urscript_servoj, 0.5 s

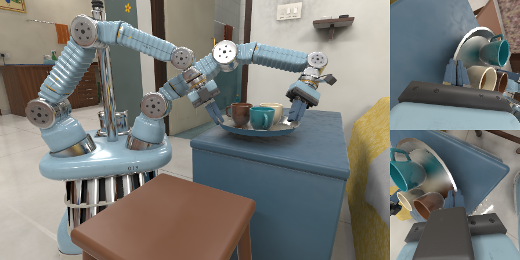R joints -72 52 -10 78 -3 37 81, 334 383 583, 23 46 -86, -17 -85 -50, 6. L joints 70 31 17 56 18 94 116, 395 623 583, 37 -55 -75, -21 -84 51, 6. Torso joints 156. Camera 1005 134 756, -93 23 -28, 24 97 -1
servoj([-1.2639, 0.9162, -0.1664, 1.3626, -0.0476, 0.6460, 1.4058]) # right
rq_move(239) # right
servoj([1.2239, 0.5375, 0.3016, 0.9826, 0.3112, 1.6386, 2.0248]) # left
rq_move(238) # left
set_torso([0.156])

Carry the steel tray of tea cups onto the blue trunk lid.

servoj([-1.3180, 1.0272, -0.1718, 1.2581, -0.0351, 0.6568, 1.4747]) # right
rq_move(255) # right
servoj([1.2695, 0.6657, 0.2796, 0.7852, 0.2934, 1.7465, 1.9336]) # left
rq_move(255) # left
